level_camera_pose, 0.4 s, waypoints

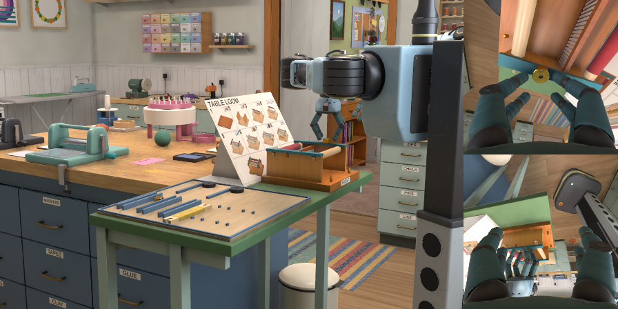R 495 246 2011, -34 88 -34, 71 0 -71, 112, tips 19 -66 131, 19 66 131, -19 66 131, -19 -66 131. L 324 298 1938, 2 100 8, -97 0 26, 35, tips 19 25 131, 19 -26 131, -19 -25 131, -19 25 131. Base. Camera 435, 0 18 98, 100 0 0
R624562753466588466571500429112t500500500i500500500m500500500r500500500 L581575735502600508403500526035t500500500i500500500m500500500r500500500 B500500500

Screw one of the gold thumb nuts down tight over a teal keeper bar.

L577575734495600507421500439030t500494500i500507499m500505500r500495500
